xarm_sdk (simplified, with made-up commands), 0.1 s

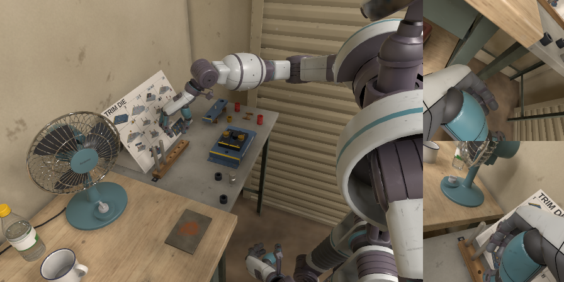R 644 -218 1035, 4 3 -100, 86 51 5, 30, tips 21 33 153, 34 83 155, 9 83 154. L 221 25 778, -20 -90 -39, -87 -2 49, 40, tips 21 -27 153, 30 -88 155, 6 -88 154. Base. Camera 211 596 1695, 26 -74 -62, -95 -31 -4
right.set_servo_cartesian([643.6, -217.6, 1035.4, 177.2, -0.2, 120.9])
right.set_gripper_position(212)
right.move_thumb(20.8, 32.8, 152.7)
right.move_index(33.9, 82.7, 154.5)
right.move_middle(9.2, 83.2, 154.2)
left.set_servo_cartesian([221.0, 24.7, 778.0, 129.1, -51.3, -45.0])
left.set_gripper_position(288)
left.move_thumb(21.3, -27.3, 153.1)
left.move_index(29.7, -88.0, 154.9)
left.move_middle(5.9, -88.1, 154.4)
base.move(0.0, 0.0, 0.0)

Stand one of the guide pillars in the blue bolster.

right.set_servo_cartesian([679.6, -174.9, 1040.4, 176.2, -0.1, 118.9])
right.move_thumb(21.3, 32.7, 152.5)
right.move_index(33.9, 82.8, 154.5)
right.move_middle(9.0, 82.8, 154.3)
left.set_servo_cartesian([220.6, 25.0, 777.8, 129.0, -51.3, -45.0])
left.move_thumb(20.7, -27.1, 153.1)
base.move(0.1, -0.1, 0.0)
